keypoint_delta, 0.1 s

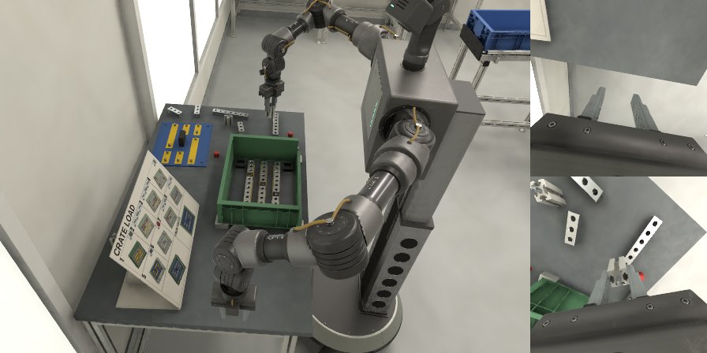R 69 962 1475, -1 100 0, 73 0 69, 29. L -34 984 503, 0 100 0, 100 0 -10, 46. Base. Camera 1096, 3 68 73, 100 -5 0

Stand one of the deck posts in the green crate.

R515482449525500516478500480 L500501500 B500500500
